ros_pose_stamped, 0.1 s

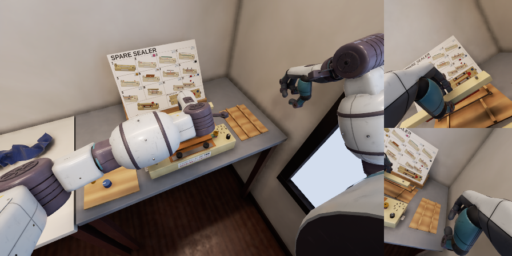R 471 -558 1081, 1 -1 -100, 97 -25 1, 10, tips 24 37 133, 26 80 136, 9 55 92. L 686 -239 963, 43 -3 -90, -90 4 -43, 23, tips 21 -36 153, 33 -79 154, 9 -80 153. Base. Head -24 48. Camera 153 -32 1497, 61 -27 -75, -41 -91 0
right_pose: {position: {x: 0.4714, y: -0.5578, z: 1.0808}, orientation: {x: 0.790, y: 0.612, z: 0.000, w: 0.005}}
right_gripper: {position: 0.0101}
right_thumb: {thumb_x: 0.0243, thumb_y: 0.0369, thumb_z: 0.1334}
right_index: {index_x: 0.0260, index_y: 0.0802, index_z: 0.1358}
right_middle: {middle_x: 0.0089, middle_y: 0.0547, middle_z: 0.0924}
left_pose: {position: {x: 0.6855, y: -0.2388, z: 0.9625}, orientation: {x: -0.675, y: 0.705, z: -0.161, w: 0.148}}
left_gripper: {position: 0.0228}
left_thumb: {thumb_x: 0.0212, thumb_y: -0.0361, thumb_z: 0.1530}
left_index: {index_x: 0.0333, index_y: -0.0788, index_z: 0.1543}
left_middle: {middle_x: 0.0086, middle_y: -0.0797, middle_z: 0.1535}
base: {forward: 0.0000, left: 0.0000, turn_left: 0.000}
head: {pan: -0.419, tilt: 0.845}

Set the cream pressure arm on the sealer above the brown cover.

right_pose: {position: {x: 0.4714, y: -0.5576, z: 1.0803}, orientation: {x: 0.791, y: 0.612, z: -0.001, w: 0.005}}
right_thumb: {thumb_x: 0.0243, thumb_y: 0.0370, thumb_z: 0.1334}
right_index: {index_x: 0.0259, index_y: 0.0802, index_z: 0.1357}
right_middle: {middle_x: 0.0089, middle_y: 0.0547, middle_z: 0.0925}
left_pose: {position: {x: 0.6312, y: -0.2298, z: 0.9785}, orientation: {x: -0.681, y: 0.694, z: -0.168, w: 0.163}}
left_gripper: {position: 0.0080}
left_thumb: {thumb_x: 0.0252, thumb_y: -0.0715, thumb_z: 0.1390}
left_index: {index_x: 0.0315, index_y: -0.0617, index_z: 0.1481}
left_middle: {middle_x: 0.0079, middle_y: -0.0657, middle_z: 0.1470}
base: {forward: 0.0001, left: 0.0001, turn_left: 0.000}
